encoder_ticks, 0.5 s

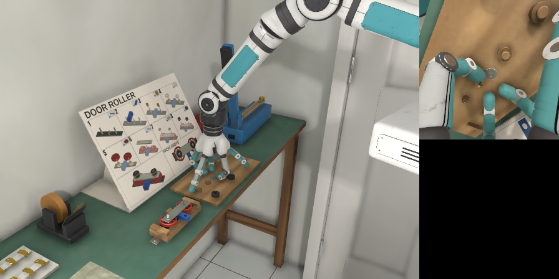R joints -20 66 77 0 36 22, 638 206 0, 0 0 -100, 100 -3 0, 30, tips 0 -23 133, 113 -37 129, 14 18 133, -13 19 133, -112 -37 129. Torso joints 770. Camera -153 959 665, 65 -61 -44, -68 -73 1
1825,2803,2925,2045,2463,2294,30,0,-23,133,113,-37,129,14,18,133,-13,19,133,-112,-37,129,770

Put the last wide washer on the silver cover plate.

1817,2806,2916,2051,2466,2167,30,0,-23,133,113,-37,129,14,18,133,-13,19,133,-112,-36,130,770
